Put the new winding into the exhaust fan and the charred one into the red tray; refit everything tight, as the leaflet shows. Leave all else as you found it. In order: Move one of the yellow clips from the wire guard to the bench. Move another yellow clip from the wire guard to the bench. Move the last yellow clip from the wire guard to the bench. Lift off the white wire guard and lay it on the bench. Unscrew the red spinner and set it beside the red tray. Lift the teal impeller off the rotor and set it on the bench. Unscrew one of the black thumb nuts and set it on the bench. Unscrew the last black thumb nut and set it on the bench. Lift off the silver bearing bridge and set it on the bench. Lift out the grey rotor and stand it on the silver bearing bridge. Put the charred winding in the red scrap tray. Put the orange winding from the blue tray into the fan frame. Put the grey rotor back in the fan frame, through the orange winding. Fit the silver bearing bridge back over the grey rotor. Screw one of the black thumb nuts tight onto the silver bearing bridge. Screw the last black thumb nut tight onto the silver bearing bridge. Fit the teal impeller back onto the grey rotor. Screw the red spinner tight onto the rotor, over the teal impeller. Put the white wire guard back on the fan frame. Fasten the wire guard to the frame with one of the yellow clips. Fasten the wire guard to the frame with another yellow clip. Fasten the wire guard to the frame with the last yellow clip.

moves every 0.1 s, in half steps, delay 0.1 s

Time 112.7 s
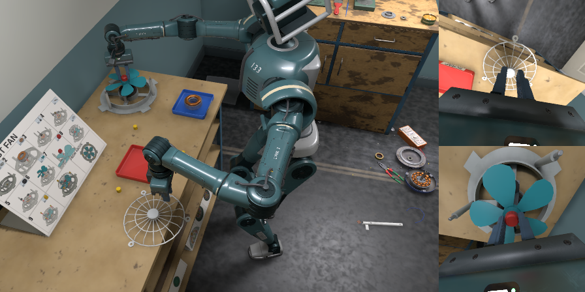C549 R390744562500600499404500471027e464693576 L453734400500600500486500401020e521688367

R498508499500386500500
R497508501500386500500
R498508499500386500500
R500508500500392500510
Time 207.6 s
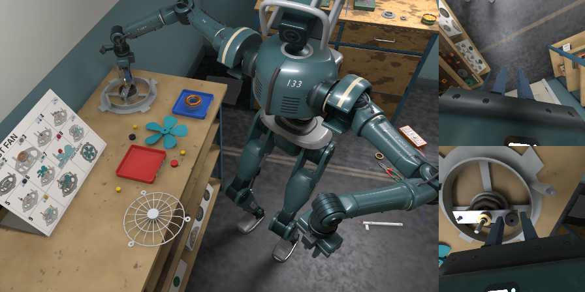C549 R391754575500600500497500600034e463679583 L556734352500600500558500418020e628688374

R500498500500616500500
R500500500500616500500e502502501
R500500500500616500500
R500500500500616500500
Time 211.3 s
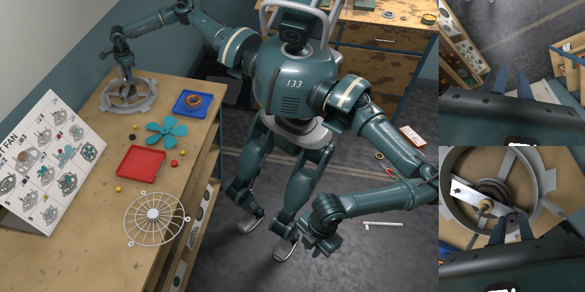C549 R391754575500600499431500572025e463679583 L556734352500600500558500418020e628688374

R500500500500384500500
R500500500500384500500
R500500500500384500500
R500500500500382500500
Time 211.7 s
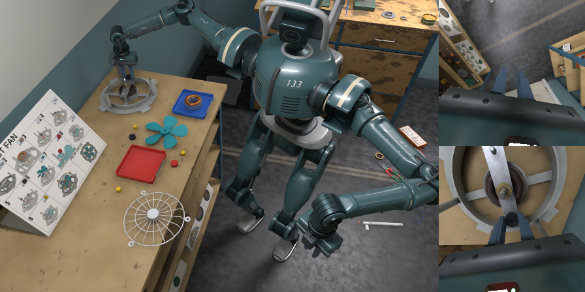C549 R391754575500600499400500498025e463679583 L556734352500600500558500418020e628688374

R500500500500382500500e505506503
R500500500500384500500
R500500500500384500500
R500500500500390500510
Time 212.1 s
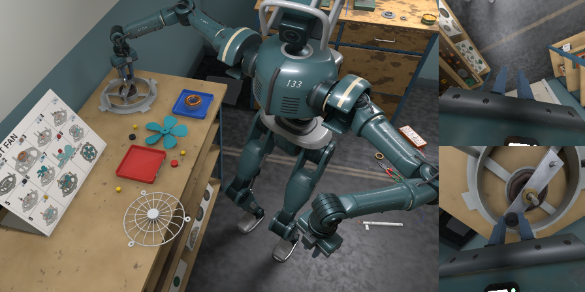C549 R391754575500600499435500424025e464680583 L556734352500600500558500418020e628688374

R500500500500430500508
R500500500500472500500
hold
hold
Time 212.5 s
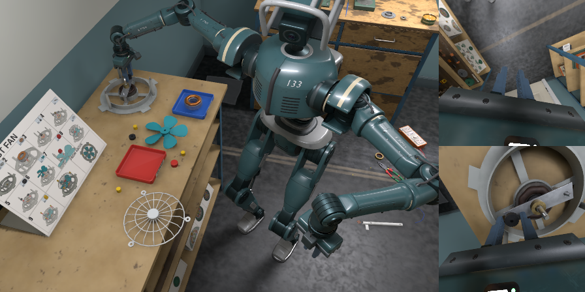C549 R391754575500600499472499404033e464680583 L556734352500600500558500418020e628688374

hold
R500500500500546500500
R500500500500592500500
R500500500500612500500e500500500
R500500500500612500500
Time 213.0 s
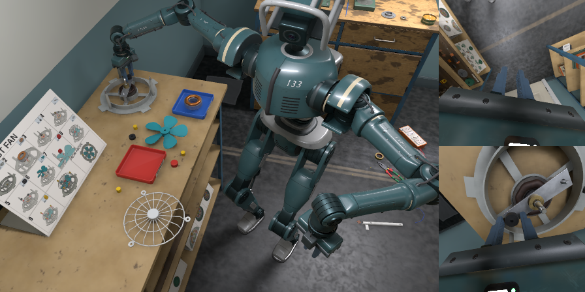C549 R391754575500600499444499417033e464680583 L556734352500600500558500418020e628688374

R500500500500612500500
R500500500500612500500
R500500500500614500500e503502502
R500500500500614500500
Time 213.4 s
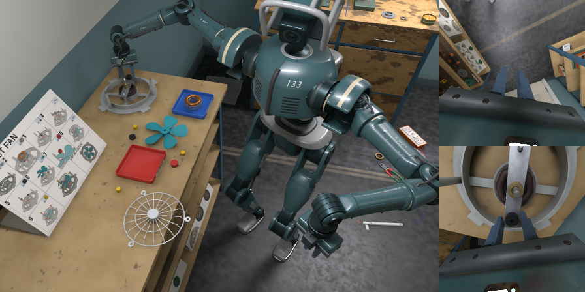C549 R391754575500600499401500483033e463679583 L556734352500600500558500418020e628689374

R498500499499612502500
R500500500500612500500
R500500500500612500500
R500500500500612500500
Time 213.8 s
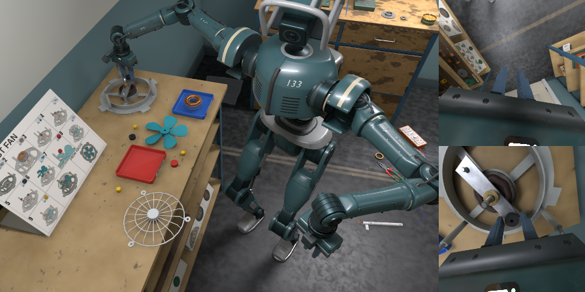C549 R391754575500600499420500560033e464679583 L556734352500600500558500418020e628688374

R500500500500614500500
R500500500500614500500e502502501
R500500500500612500500
R498500499499612502500
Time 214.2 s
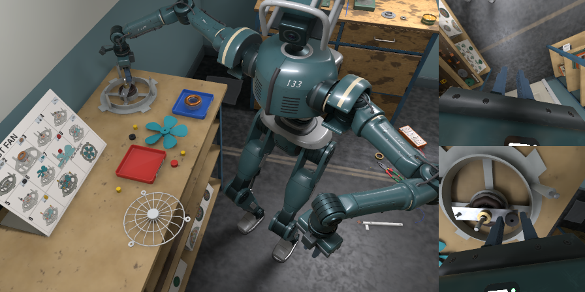C549 R391754575500600500489500599033e463679583 L556734352500600500558500418020e628688374

R500500500500612500500
R500500500500612500500
R500500500500612500500
R500500500500614500500
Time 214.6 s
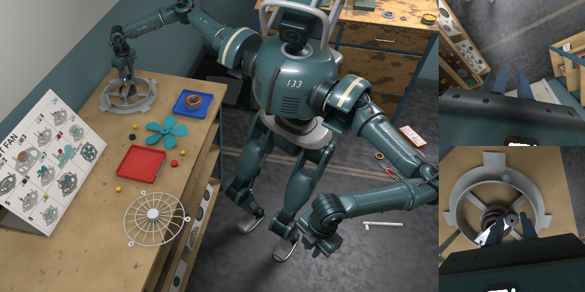C549 R391754575500600500564500577033e463678582 L556734352500600500558500418020e628688374

R500500500500614500500e500502500
R500500500500612500500
R500500500498612499500
R500500500500614500500
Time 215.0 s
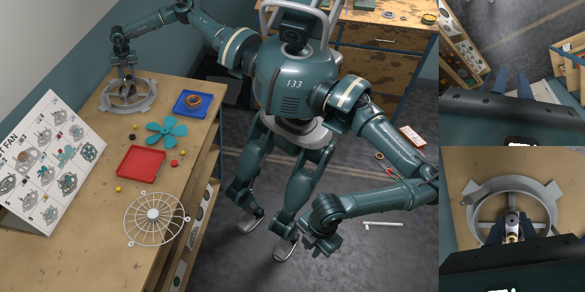C549 R391754575500600500600500507033e463678582 L556734352500600500558500418020e628688374

R500500500500614500500
R500500500500606500500
R500500500500568500500
R500500500500526500500
